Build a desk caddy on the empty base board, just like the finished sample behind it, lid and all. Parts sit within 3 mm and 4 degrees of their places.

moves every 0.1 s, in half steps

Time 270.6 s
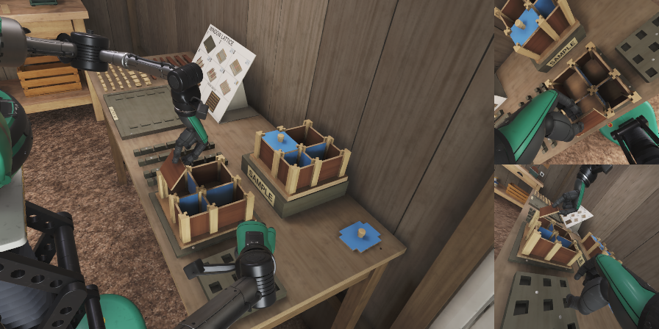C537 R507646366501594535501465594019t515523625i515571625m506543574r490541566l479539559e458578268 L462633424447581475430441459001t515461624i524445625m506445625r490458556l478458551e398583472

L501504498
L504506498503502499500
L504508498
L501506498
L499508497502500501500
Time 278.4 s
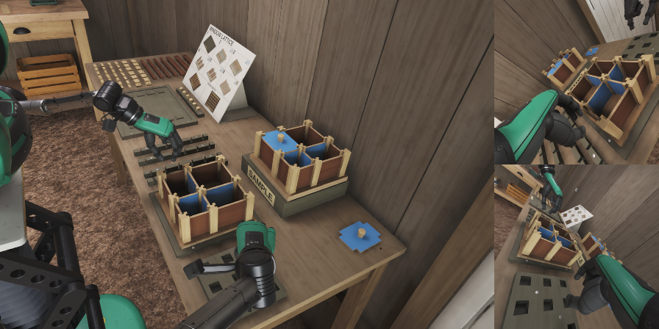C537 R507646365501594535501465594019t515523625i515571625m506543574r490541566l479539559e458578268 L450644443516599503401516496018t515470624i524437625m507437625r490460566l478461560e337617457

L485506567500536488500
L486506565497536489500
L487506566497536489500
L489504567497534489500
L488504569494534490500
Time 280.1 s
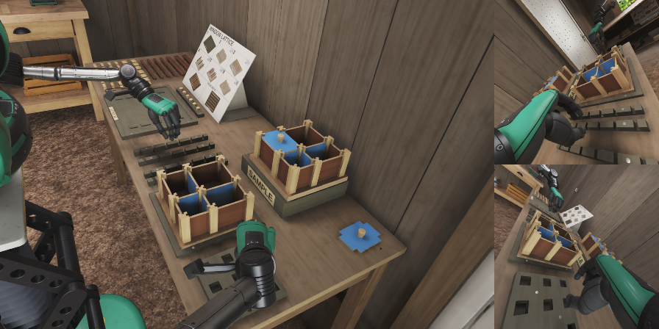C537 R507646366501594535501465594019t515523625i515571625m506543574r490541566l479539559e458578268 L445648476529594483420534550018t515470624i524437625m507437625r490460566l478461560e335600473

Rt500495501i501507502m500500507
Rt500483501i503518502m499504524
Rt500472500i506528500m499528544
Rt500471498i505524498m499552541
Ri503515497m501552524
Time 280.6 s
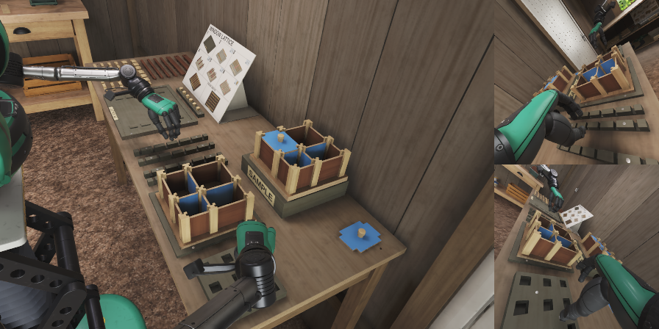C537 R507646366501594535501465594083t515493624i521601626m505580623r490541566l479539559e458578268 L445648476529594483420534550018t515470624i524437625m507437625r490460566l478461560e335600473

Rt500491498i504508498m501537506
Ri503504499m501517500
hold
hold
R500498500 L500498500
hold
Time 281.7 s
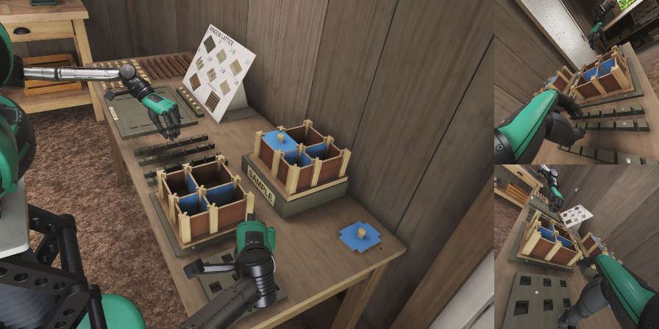C537 R507646366501594535501465594096t515488623i524606624m506606625r490541566l479539559e458580267 L445648476529594483420534550018t515470624i524437625m507437625r490460566l478461560e334602475

R500496500e500510493 Le495512509
Re500512493 Le494512510
Re500512493 Le496514511
Re500512493 Le496516511
Re500514493 L500496500e496516511
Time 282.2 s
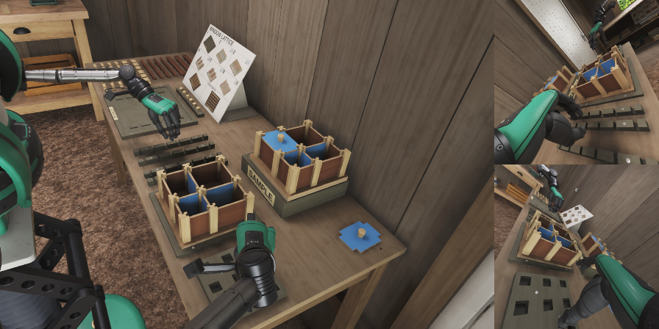C537 R507646365502594535501465594096t515488623i524606624m506606625r490541566l479539559e458583266 L445648476529594483420534550018t515470624i524437625m507437625r490460566l478461560e333605477

Re500516493 Le495516513
Re500516493 Le495516513
R500498500e500516493 Le495518513
R502496501e499516495 Le496518511
Re499516495 Le496518511
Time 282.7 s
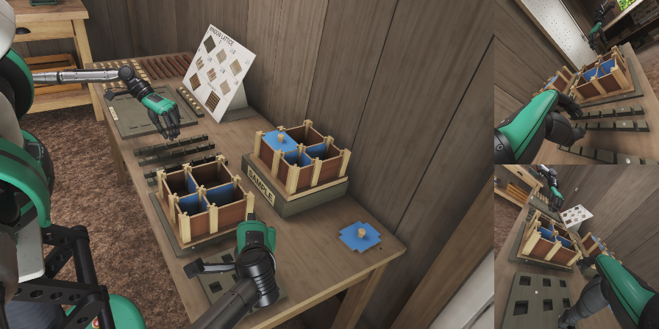C537 R507646366502594535500465594096t515488623i524606624m506606625r490541566l479539559e458587264 L445647476530594483420534550018t515470624i524437625m507437625r490460566l478461560e332610480

R500496500501500498500e499514495 L499498502e496516511
Re498516496 Le497520510
Re498516496 Le498522508
Re498514499 Le499524506
Re498514499 L498500499e499526506
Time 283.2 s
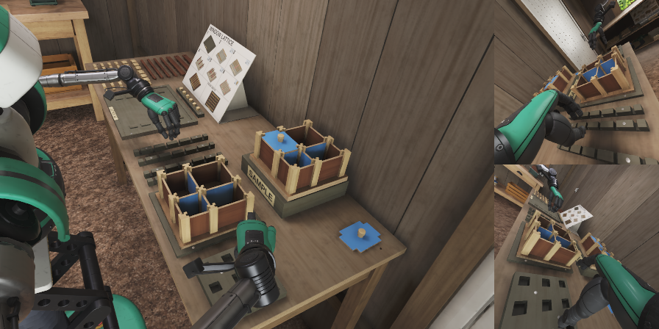C537 R507645365502594535500465594096t515488623i524606624m506606625r490541566l479539559e457591263 L445647476530594483420534550018t515470624i524437625m507437625r490460566l478461560e331615483

R500500500e498516499 Le501534505
Re497516501 Le502542504
Re497516501 Le505544503
Re496516502 Le507542504
Re496516502 Le506542506
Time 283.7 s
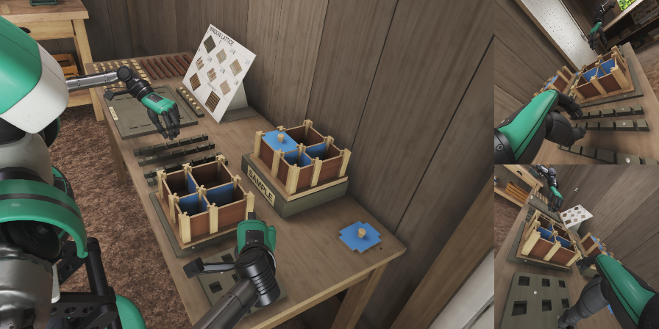C537 R507645365502594535500465594096t515488623i524606624m506606625r490541566l479539559e456595263 L445647476530594483420534550018t515470624i524437625m507437625r490460566l478461560e332625484

R500500500e495518504 Le508546507
Re494522503 L500500500e510550506
Re494522503 Le512548507
Re493522505 L498500499e511544509
Re493524505 Le515544511
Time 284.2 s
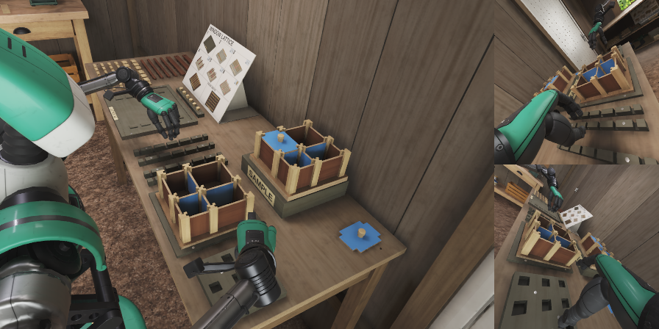C537 R507645365502594535500465594096t515488623i524606624m506606625r490541566l479539559e454599263 L445648476530594483420534549018t515470624i524437625m507437625r490460566l478461560e335637486

Re492528507 L500502500e516546512
R502500501e492528507 Le518544513
Re493528508 L500502500e516540512
Re494524506 Le515532511
Re495522504 Le511524509
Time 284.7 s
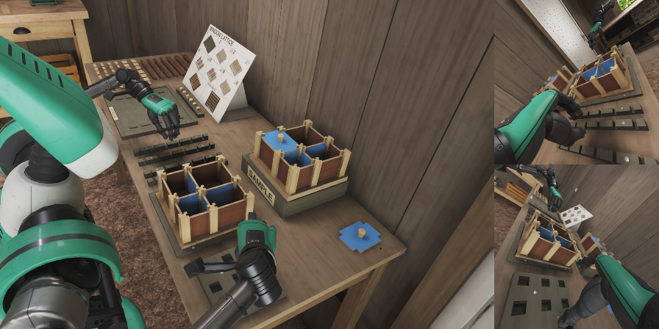C537 R507645366502594535500465594096t515488623i524606624m506606625r490541566l479539559e452606265 L445648476530594483420534550018t515470624i524437625m507437625r490460566l478461560e339648489

R498502499e498520503 Le509520508
Re498518503 L500504500e509518508
Re500514504 Le508516507
Re500512504 Le506512506
R502502501
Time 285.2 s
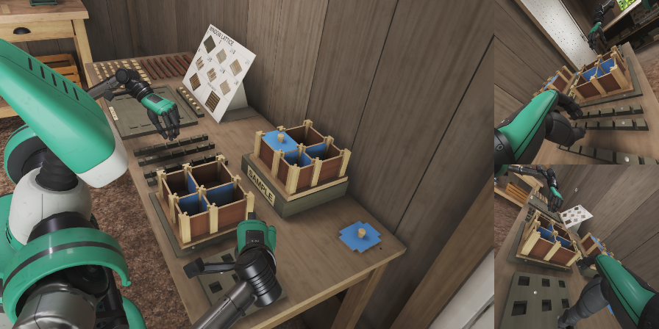C537 R507646365502594535500465594096t515488623i524606624m506606625r490541566l479539559e451610266 L445648476530594483420534550018t515470624i524437625m507437625r490460566l478461560e341652490

hold
hold
hold
hold
hold
hold
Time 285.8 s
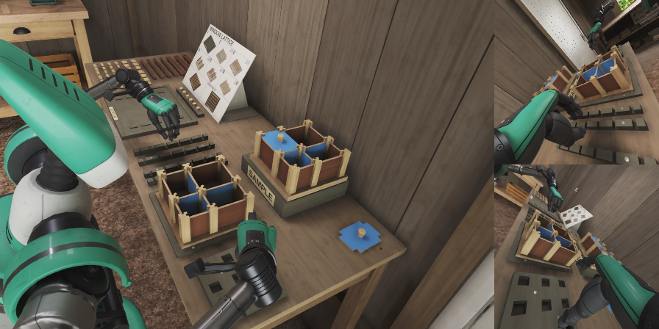C537 R507646366502594535500465594096t515488623i524606624m506606625r490541566l479539559e451611266 L445648476530594483420534550018t515470624i524437625m507437625r490460566l478461560e341652490

R517500510499508502500t500507502i500498501m500497500e518512505
R541500521496516502500t500512501i500492501m500492500e539524508
R566508533495524501500t500515501i500489501m500488500e562538512
R579510539493530500500t500511500i500488500m500488500e571532520 L500500500502500501500
R575512538495530501500t500511500i500489500m500488500e568530525
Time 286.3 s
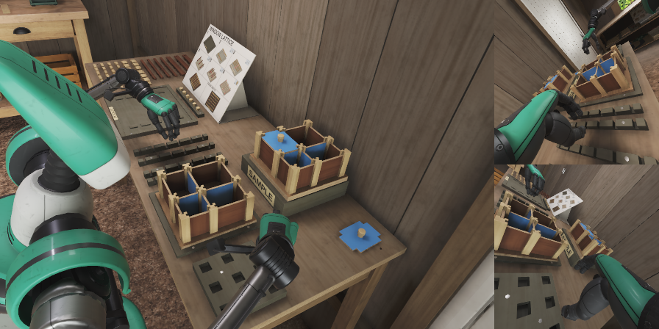C537 R521647372506595530518469593073t515504624i524592625m506592625r490541566l479539559e462617269 L445648476530594484420534550018t515470624i524437625m507437625r490460566l478461560e341653491

R566510533496528500500t500512500i500488500m500488500e556518527
R564510530496526500500t500513500i500488500m500488500e538480531
R574510536495528501500t500511500i500489500m500488500e529426549
R585514544495532501500t500501500i500499500m500499500e533398574
R595516552494536503500t501512498i500494499m500494499r500500499l500500499
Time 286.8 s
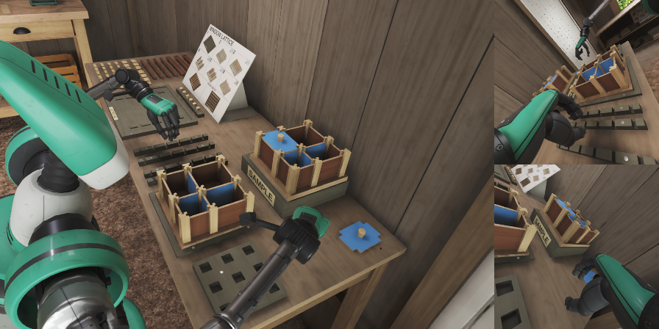C537 R540650381511597523542475587046t515517625i524579626m506578625r490541566l479539559e474607280 L445648476529594484420534550018t515470624i524437625m507437625r490460566l478461560e341653491

R601516553494538503500t500501500i500496500m500497500r500500501l500499500
R601518553494538503500t500501500i500495500m500495500
R601518553494538503500t500510498i500494499m500495499r500500499l500500499e545464615
R601516553494538503500t500499500i500499500m501500500r500499500l501500500e548492608
R602518552494538503500m501501500l500500501e550512605
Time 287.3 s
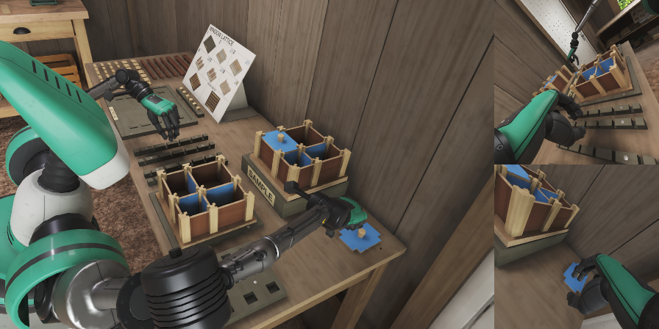C537 R567655394511598513570483570032t515525624i524572625m506573625r490540566l479539559e486595308 L445648476529594484420534550018t515470624i524437625m507437625r490460566l478461560e341653491

R598514550496536502500r500500501l500500501e548526601
R592514548496534502500e547546594 L500500500
R577516542496530502500e547566575
R562514533496524502500e541578553
R538516515499516502500e530564529
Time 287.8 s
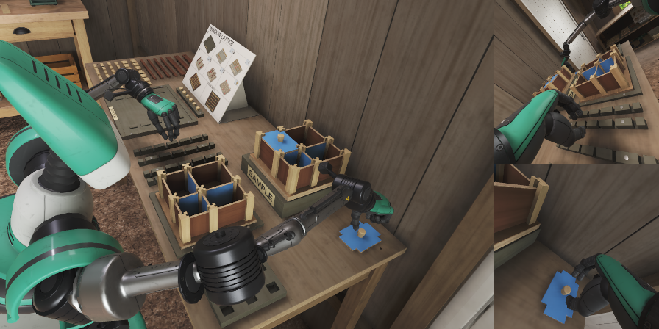C537 R587659404510599507586488550038t515520624i524573625m507574625r490540566l478539560e498608329 L445648476529594484420534550018t515470624i524437625m507437625r490460566l478461560e341653491

R516514504500508500500e516536509
hold
hold
R498504499
hold
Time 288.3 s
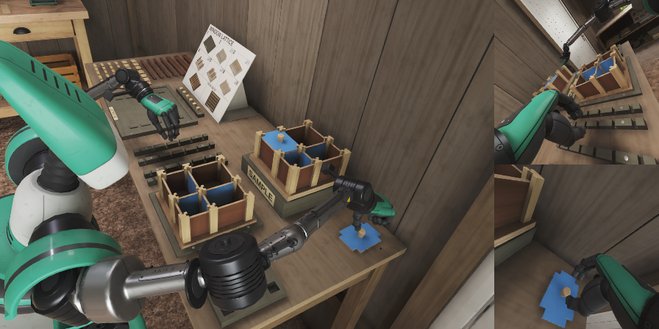C537 R588660404510599507587488548038t515520624i524573625m507574625r490540566l478539560e500613330 L445648476529594484420534550018t515470624i524437625m507437625r490460566l478461560e341653491

hold
hold
hold
hold
R498512496
R492526493
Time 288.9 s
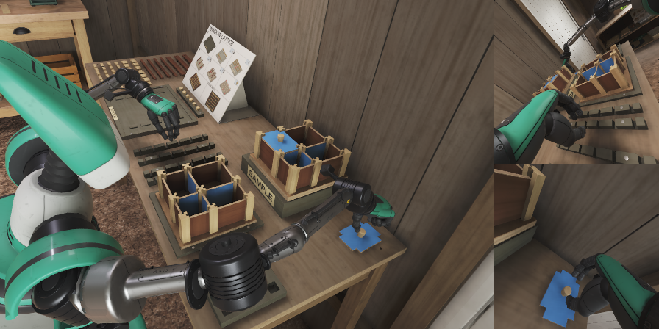C537 R587662403510599507587488549038t515520624i524573625m507574625r490540566l478539560e500613329 L445648476529594483420534550018t515470624i524437625m507437625r490460566l478461560e341653491

R494532494
R497530498t500502500i500498500m500498500
R498522499t500504500i500499500m499499500r500500499
R500512500t500508499i500497500m499498500r500500497l501500498
R500502500t500501500i500499500m500500501r500500499l501500500
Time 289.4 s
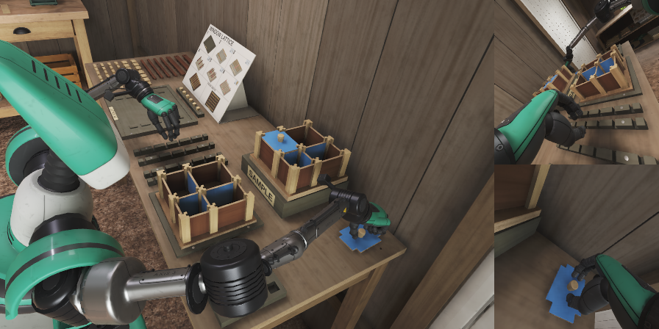C537 R587668403510599507587488548031t515526624i524571625m506572625r490540565l479539559e501615328 L445648476529594484420534550018t515470624i524437625m507437625r490460566l478461560e341653491

Rt500498500m500499500r500500501
Rt500500501i500498500m500498500l500500501
Rt500503500i500495500m500495500
Rt500504500
Rt500505500i500495500m500495500
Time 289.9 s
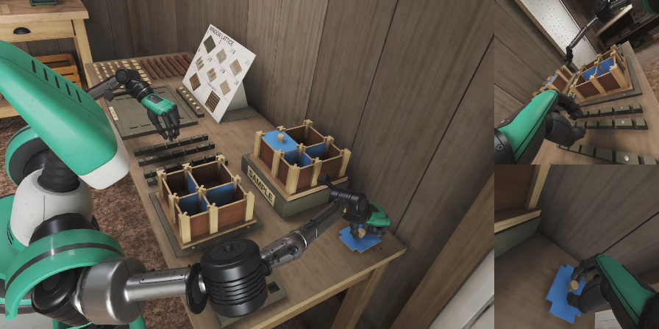C537 R587668403510599507587488548025t515527624i524566625m506568625r490540566l479539560e501615328 L445648476529594484420534550018t515470624i524437625m507437625r490460566l478461560e341653491

Ri500495500m500495500
Rt500504500i500495500m500495500
Rt500504500i500495500m500495500
Rt500504500i500495500m500495500
Rt500499500i500499500m500495500
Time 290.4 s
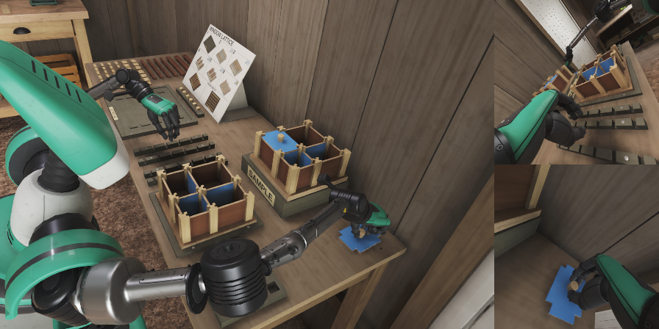C537 R587668403510599507587488548014t515531625i524561626m506560625r490540566l479539560e501615328 L445648476529594484420534550018t515470624i524437625m507437625r490460566l478461560e341653491

Rm500495500
Rt500504499i500497499m500499499
Rt501510498i499495499m500499499r500500498l500500498
Rt500508498m500501499r500500497
R500494500i499496499m500499499r500500497l501500497
